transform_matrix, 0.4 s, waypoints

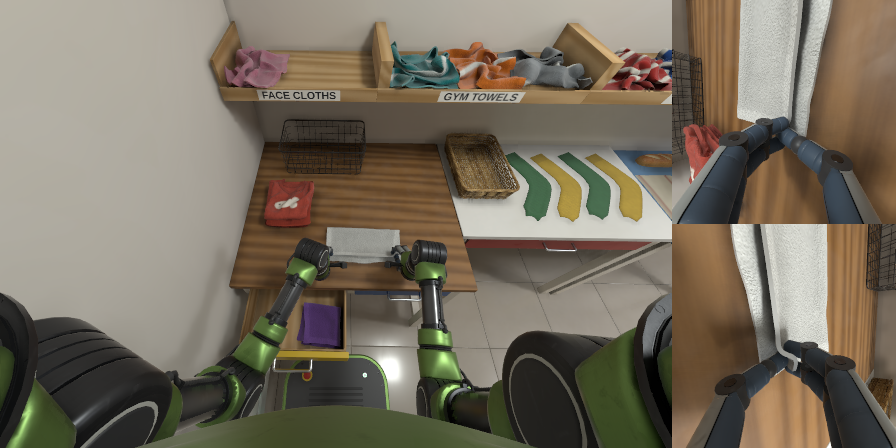R 507 -220 799, 67 14 -73, 74 -1 68, 0, tips 0 -3 145, 12 8 147, -12 7 147. L 506 30 800, 67 -16 -73, -74 2 -68, 0, tips 0 2 145, 12 -3 147, -12 -4 147. Base. Head 0 57. Camera 102 -1 1639, 54 0 -84, 0 -100 0
right matrix: -0.085 0.735 0.672 0.507 0.990 -0.015 0.141 -0.220 0.114 0.678 -0.727 0.799; gripper: 0.000; thumb: 0.000 -0.003 0.145; index: 0.012 0.008 0.147; middle: -0.012 0.007 0.147
left matrix: -0.122 -0.735 0.667 0.506 -0.986 0.015 -0.164 0.030 0.111 -0.678 -0.727 0.800; gripper: 0.000; thumb: 0.000 0.002 0.145; index: 0.012 -0.003 0.147; middle: -0.012 -0.004 0.147
base: 0.000 0.000 0.000
head: 0.000 0.999

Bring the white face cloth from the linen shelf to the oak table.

right matrix: -0.085 0.735 0.672 0.507 0.990 -0.015 0.141 -0.220 0.114 0.677 -0.727 0.802; thumb: 0.000 0.021 0.129; index: 0.012 -0.013 0.135; middle: -0.012 -0.014 0.135
left matrix: -0.123 -0.736 0.666 0.505 -0.986 0.016 -0.165 0.030 0.111 -0.677 -0.728 0.803; thumb: 0.000 -0.021 0.129; index: 0.012 0.017 0.135; middle: -0.012 0.015 0.135
head: 0.000 0.998
